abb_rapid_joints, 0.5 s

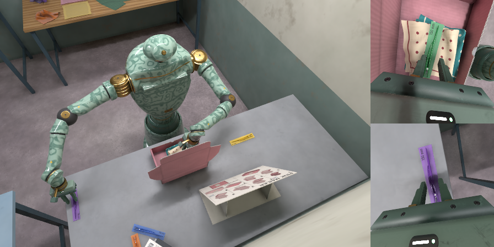R joints 107 80 -124 56 -78 58 -44, 465 -701 839, 34 -3 -94, -8 -100 0, 30. L joints 81 15 -78 90 107 -96 7, 488 -38 871, -3 -31 -95, -100 8 1, 31. Torso joints 263. Base. Camera 992 -298 2039, -49 25 -84, 44 90 1
T_ROB_R: MoveAbsJ [107.4,79.9,-124.2,56.0,-78.2,58.3,-43.8], vmax, fine, tool0;
T_ROB_R: g_MoveTo 30.0;
T_ROB_L: MoveAbsJ [81.4,14.6,-77.9,90.1,107.2,-95.6,6.6], vmax, fine, tool0;
T_ROB_L: g_MoveTo 30.8;
Set_torso [263.1];
Set_base [0.0,0.0,0.0];

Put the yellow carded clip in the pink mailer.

T_ROB_R: MoveAbsJ [100.4,76.8,-123.2,52.1,-70.5,54.0,-46.3], vmax, fine, tool0;
T_ROB_L: MoveAbsJ [86.5,17.7,-77.3,95.7,113.8,-98.8,11.4], vmax, fine, tool0;
Set_base [0.0,-0.1,0.0];
